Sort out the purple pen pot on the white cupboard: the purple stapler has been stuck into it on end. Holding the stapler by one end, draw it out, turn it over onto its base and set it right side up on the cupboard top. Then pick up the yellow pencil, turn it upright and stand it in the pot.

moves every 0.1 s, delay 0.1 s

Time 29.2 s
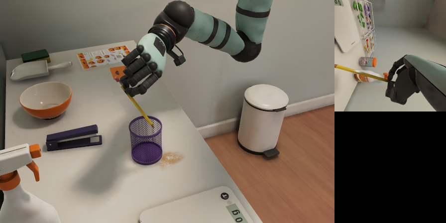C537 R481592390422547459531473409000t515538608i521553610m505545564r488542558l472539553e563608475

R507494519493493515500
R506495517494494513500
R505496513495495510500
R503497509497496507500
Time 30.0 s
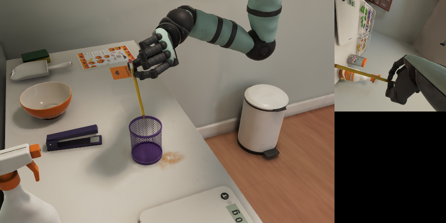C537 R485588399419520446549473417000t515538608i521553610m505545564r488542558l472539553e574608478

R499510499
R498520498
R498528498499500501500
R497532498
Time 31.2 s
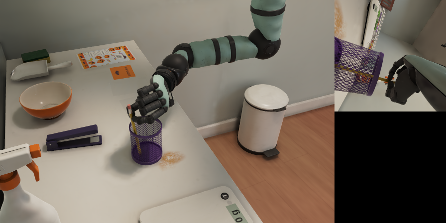C537 R482617397418517446549471418000t515538608i521553610m505545564r488542558l472539553e578608479

hold
hold
hold
R500501500t501502499i500498498
Rt500499500i500499500
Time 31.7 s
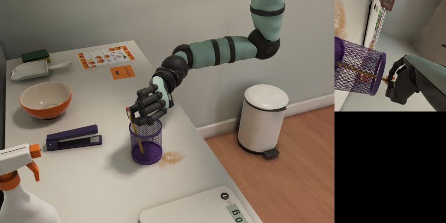C537 R482618398418517446549471418000t515538608i521553610m505545564r488542558l472539553e578608479

R500501500i500501500
Rt500499500
Rt500499500i500502500
R501500500t500498500i500503500m500500501r500500501l500500501
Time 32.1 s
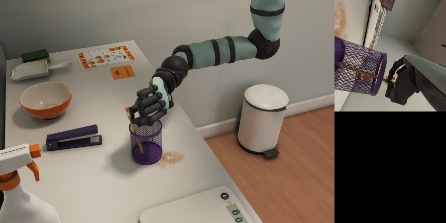C537 R482618398418517446548471418000t515537608i521554610m505545564r488542558l472539553e578608479

R505499503t500494500i500506500m500499505r500499504l500499503
R510497507t501491501i501509500m500499507r500499505l500499504
R516495511t501489501i501511500m500499507r500499505l500499504
R519493514t500489501i501511500m500500505r500499504l500499504
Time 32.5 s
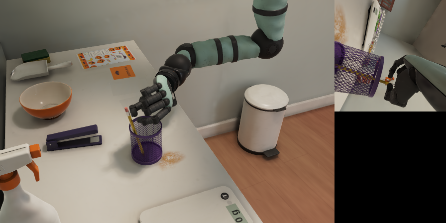C537 R486617400418517446548471418011t516528609i522564610m505544571r489541563l473538557e582607479

R523489516t500491499i501511500r500499503
R525485517t500489502i501510500m500500502
R524485516t500493500r500500501
R519487513
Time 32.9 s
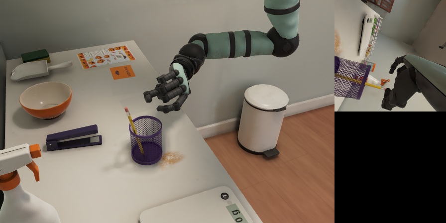C537 R496612407418518446548471417028t515517610i523575610m505544574r489540565l473537559e591605477

R510492507
Rt500500499
hold
hold
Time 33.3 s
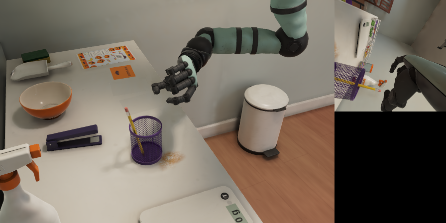C537 R500609409418517446548471418030t515515609i524577610m505543574r489540566l473537559e596604475

hold
hold
hold
hold
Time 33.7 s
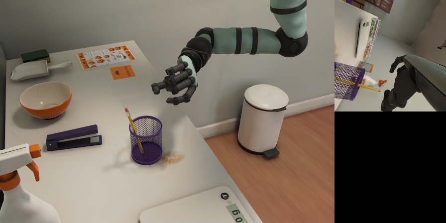C537 R500609409418517446549471418030t515515608i524577610m505543574r489540566l473537559e596604475

hold
hold
hold
hold
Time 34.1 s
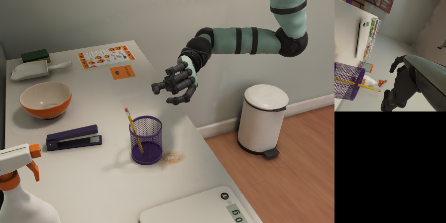C537 R500609409418517446549471418030t515515608i524577610m505543574r489540566l473537559e596604475

done
